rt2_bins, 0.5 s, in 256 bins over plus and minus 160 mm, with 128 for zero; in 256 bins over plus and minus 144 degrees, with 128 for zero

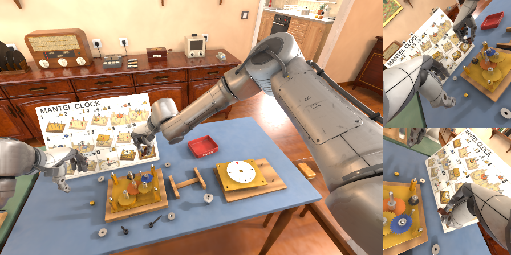R 707 3 103, -1 -1 -100, 67 74 -2, 2, tips 16 37 134, 18 62 135, 7 48 70, -11 45 61. L 591 218 159, 0 0 -100, -94 35 0, 60, tips 12 -12 134, 25 -89 136, 6 -89 136, -11 -89 131. Base. Camera 140 -23 638, 76 -23 -61, -28 -96 0

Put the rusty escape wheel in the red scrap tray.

0 133 101 130 128 128 126 255 128 128 128 128 128 128 128 128 127 128 128 128 128 128 128 128 128 128 105 128 128 128 128 128 128 128 128 128 128 128 128 128 128 128
